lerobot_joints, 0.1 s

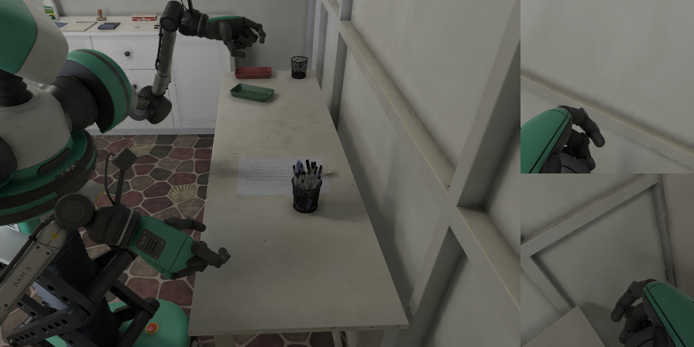R joints 47 48 -35 138 33 -76 114, 492 -66 1045, 35 74 -57, 87 -48 -9, 35, tips 16 10 117, 16 78 110, 6 43 74, -10 40 66, -21 39 60. L joints -5 51 71 141 59 -87 80, 379 446 1203, 80 -29 -53, -45 -87 -21, 39, tips 15 -8 120, 16 -81 114, 6 -43 74, -10 -40 66, -21 -39 60. Torso joints 227. Camera 724 -475 1522, -27 76 -59, 94 33 -1
{"right_j1.pos": 47.0, "right_j2.pos": 48.3, "right_j3.pos": -35.5, "right_j4.pos": 137.7, "right_j5.pos": 33.3, "right_j6.pos": -76.2, "right_j7.pos": 113.6, "right_grip.pos": 37, "right_thumb_x.pos": 15.6, "right_thumb_y.pos": 10.5, "right_thumb_z.pos": 117.4, "right_index_x.pos": 15.6, "right_index_y.pos": 78.3, "right_index_z.pos": 110.3, "right_middle_x.pos": 6.0, "right_middle_y.pos": 43.3, "right_middle_z.pos": 74.2, "right_ring_x.pos": -9.8, "right_ring_y.pos": 40.1, "right_ring_z.pos": 66.2, "right_little_x.pos": -21.5, "right_little_y.pos": 39.2, "right_little_z.pos": 59.7, "left_j1.pos": -5.1, "left_j2.pos": 50.7, "left_j3.pos": 70.7, "left_j4.pos": 141.2, "left_j5.pos": 59.4, "left_j6.pos": -86.9, "left_j7.pos": 79.9, "left_grip.pos": 41, "left_thumb_x.pos": 15.5, "left_thumb_y.pos": -8.1, "left_thumb_z.pos": 119.6, "left_index_x.pos": 15.8, "left_index_y.pos": -80.9, "left_index_z.pos": 113.7, "left_middle_x.pos": 6.0, "left_middle_y.pos": -43.4, "left_middle_z.pos": 74.1, "left_ring_x.pos": -9.8, "left_ring_y.pos": -40.0, "left_ring_z.pos": 66.2, "left_little_x.pos": -21.5, "left_little_y.pos": -39.2, "left_little_z.pos": 59.7, "t1.pos": 226.5}

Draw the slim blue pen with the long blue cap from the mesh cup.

{"right_j1.pos": 45.8, "right_j2.pos": 48.4, "right_j3.pos": -35.5, "right_j4.pos": 136.4, "right_j5.pos": 32.9, "right_j6.pos": -72.9, "right_j7.pos": 112.7, "right_grip.pos": 24, "right_thumb_x.pos": 16.6, "right_thumb_y.pos": 19.4, "right_thumb_z.pos": 106.4, "right_index_x.pos": 17.6, "right_index_y.pos": 68.3, "right_index_z.pos": 107.2, "right_middle_x.pos": 6.0, "right_middle_y.pos": 43.3, "right_middle_z.pos": 74.1, "right_ring_x.pos": -9.8, "right_ring_y.pos": 40.2, "right_ring_z.pos": 66.0, "right_little_x.pos": -21.3, "right_little_y.pos": 39.2, "right_little_z.pos": 59.7, "left_j1.pos": -6.1, "left_j2.pos": 48.0, "left_j3.pos": 71.6, "left_j4.pos": 141.2, "left_j5.pos": 61.1, "left_j6.pos": -82.9, "left_j7.pos": 67.5, "left_grip.pos": 27, "left_thumb_x.pos": 16.5, "left_thumb_y.pos": -18.1, "left_thumb_z.pos": 106.6, "left_index_x.pos": 16.8, "left_index_y.pos": -70.9, "left_index_z.pos": 107.7, "left_middle_x.pos": 6.0, "left_middle_y.pos": -43.4, "left_middle_z.pos": 74.0, "left_ring_x.pos": -9.8, "left_ring_y.pos": -40.1, "left_ring_z.pos": 66.0, "left_little_x.pos": -21.3, "left_little_y.pos": -39.2, "left_little_z.pos": 59.7, "t1.pos": 226.5}
